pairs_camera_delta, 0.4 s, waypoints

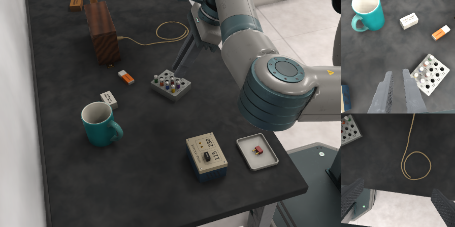R 32 -408 1150, 4 68 73, -29 -69 66, 128. L 21 -114 1011, -42 66 62, -16 -73 66, 18. Camera 811, -4 -68 -74

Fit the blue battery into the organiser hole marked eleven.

R: position x=+0 y=+0 z=+0 rotation rx=+0.0 ry=-0.1 rz=+0.1 | L: position x=-1 y=-8 z=+79 rotation rx=-2.6 ry=-9.2 rz=+15.5
